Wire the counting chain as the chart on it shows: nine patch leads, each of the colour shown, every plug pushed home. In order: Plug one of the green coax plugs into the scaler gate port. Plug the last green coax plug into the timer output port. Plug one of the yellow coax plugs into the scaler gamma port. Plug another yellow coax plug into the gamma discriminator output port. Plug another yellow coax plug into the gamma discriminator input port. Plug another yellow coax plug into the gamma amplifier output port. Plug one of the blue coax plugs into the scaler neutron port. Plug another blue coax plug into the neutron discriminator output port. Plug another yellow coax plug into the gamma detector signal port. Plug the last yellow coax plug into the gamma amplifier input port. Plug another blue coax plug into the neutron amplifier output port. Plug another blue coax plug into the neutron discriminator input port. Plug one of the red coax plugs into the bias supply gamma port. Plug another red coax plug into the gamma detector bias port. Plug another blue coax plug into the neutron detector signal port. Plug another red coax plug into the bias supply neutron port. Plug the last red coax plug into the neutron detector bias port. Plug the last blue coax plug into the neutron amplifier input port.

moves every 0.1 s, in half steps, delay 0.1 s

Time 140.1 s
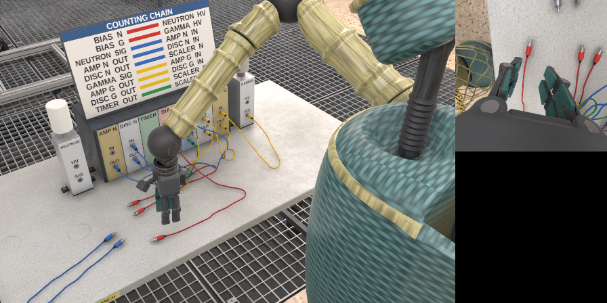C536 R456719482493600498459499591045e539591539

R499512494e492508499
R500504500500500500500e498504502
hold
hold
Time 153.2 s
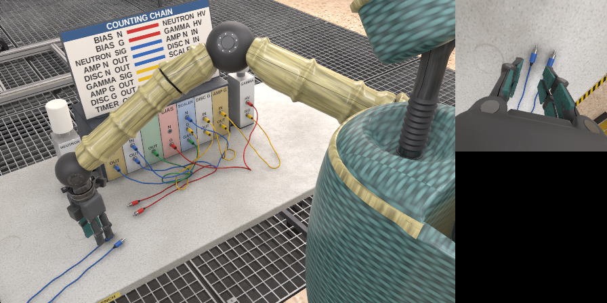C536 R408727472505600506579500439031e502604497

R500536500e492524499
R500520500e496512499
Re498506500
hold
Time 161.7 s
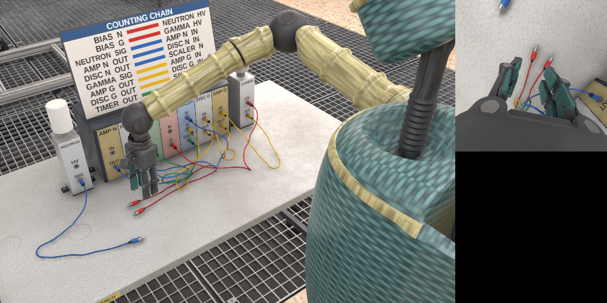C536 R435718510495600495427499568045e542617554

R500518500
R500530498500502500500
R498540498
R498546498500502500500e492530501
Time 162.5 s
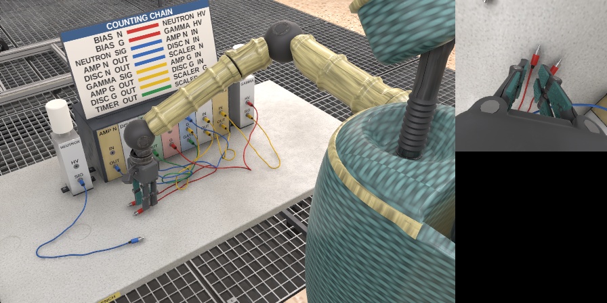C536 R435732510495600495428500569023e539625553

R500512500
R500504500
hold
R500504500500500500490
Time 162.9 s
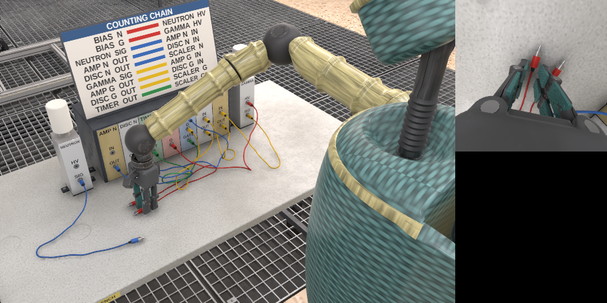C536 R435735509495600495428499569023e538626553

R500504500500500502490
R500504500500500502490
R500504500498500500493
hold
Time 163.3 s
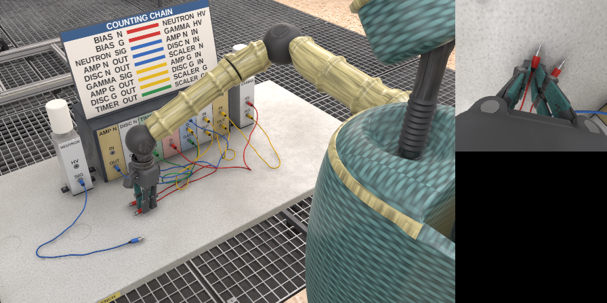C536 R435735509494600496428499569013e539626553

R500504500500500500500
hold
hold
R500502500
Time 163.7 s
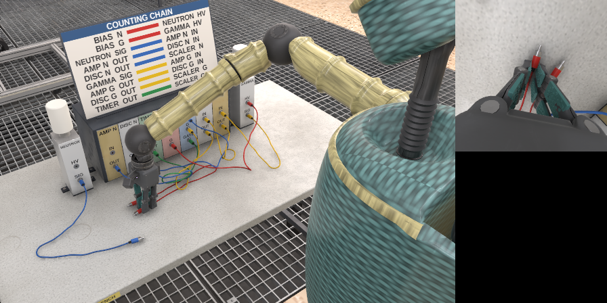C536 R435735509495600495428499569012e538626553

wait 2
R502488498e507498505
R506468497500504500500e511484506
R525436497500522500500e527452510
R544410502500544500500e543424512
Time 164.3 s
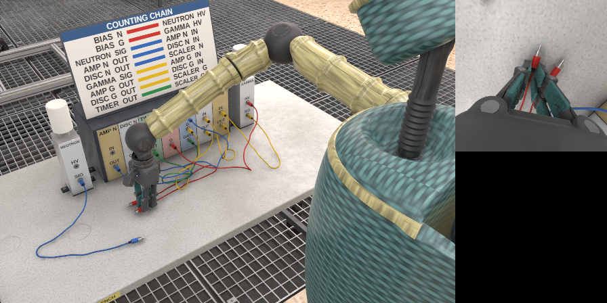C536 R435732509494600495429499570012e540625553

R558406522500566500500e564414519
R566418547500582498500e574418520
R563434569498590498500e576428518
R556448578498594498500e573438516
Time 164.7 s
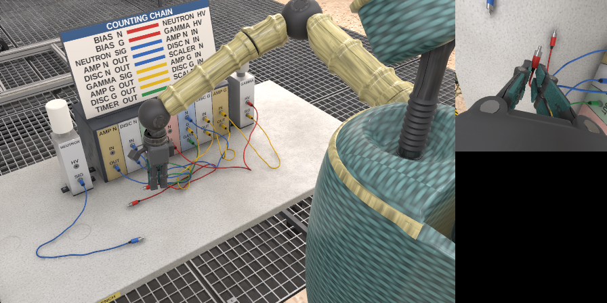C536 R447713514492600499468499595012e553607557

R551458588498594498500e565448513
R546468595500592498500e557454508
R537482598500586498500e547472508
R529494599500580498500e537482507
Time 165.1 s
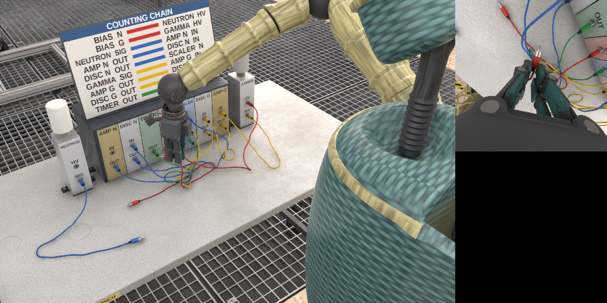C536 R459704533493600503537500593012e568595560

R514508593500564500500e519496507
R501518581502548500500e505510507
R492524559502530498500
R484524540502516500500
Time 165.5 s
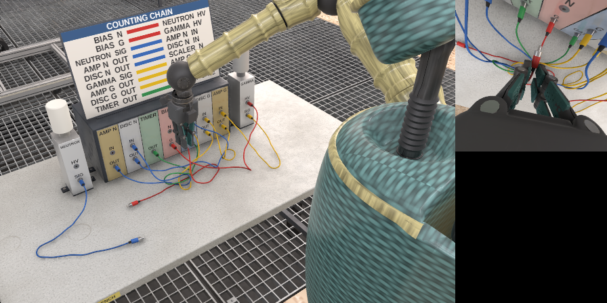C536 R463705553495600505578501563012e573595562

R487516522
R492508511
hold
hold
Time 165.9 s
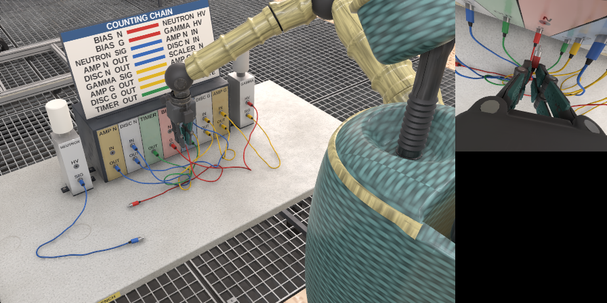C536 R461709559496600506582500557012e571597562

hold
hold
hold
R484500512
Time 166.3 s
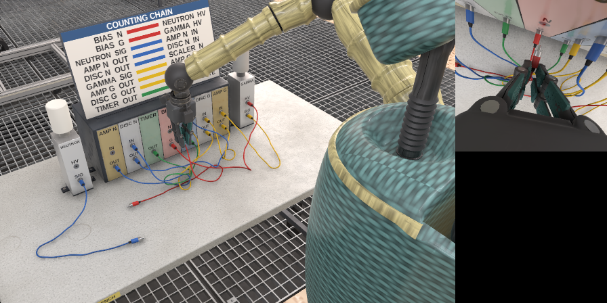C536 R461709559495600506582500558012e571597562

R470500524e482520502
R475500523
R488502516
R492498511
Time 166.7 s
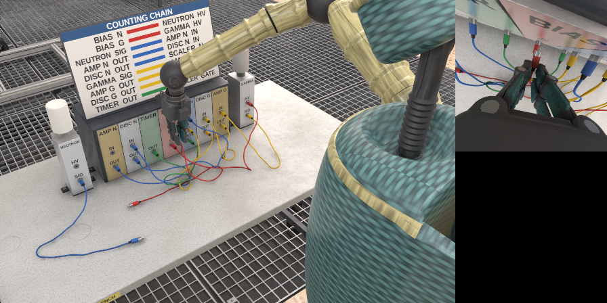C536 R457709563496600506582500558012e568600562

R493498509
R491498509
R490498511
R490498513
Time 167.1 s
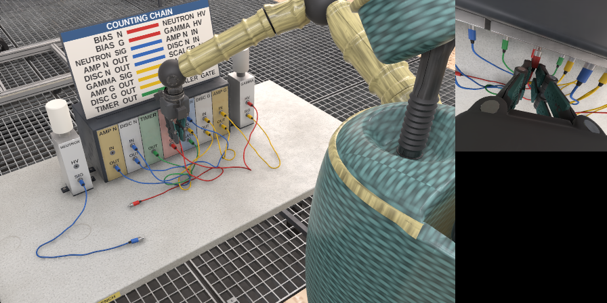C536 R455709565496600506582500557012e567601562

R490498515
R490498513
hold
R497498504
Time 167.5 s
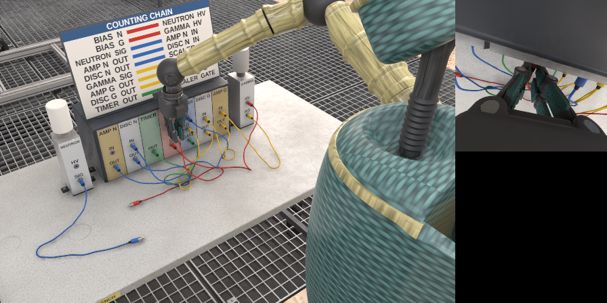C536 R454709566496600505582500557012e566602562

R500498500
hold
hold
R500498500500500500510
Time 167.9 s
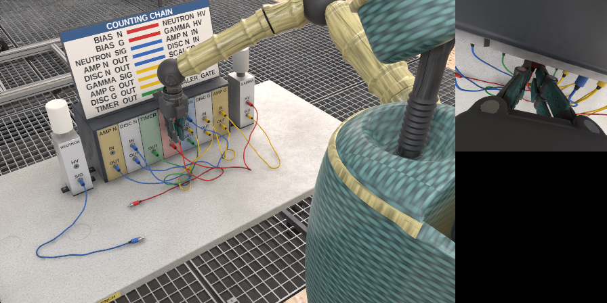C536 R454709566496600506582500558012e566601562

R500498500500500500509
hold
hold
R500498498500500500506
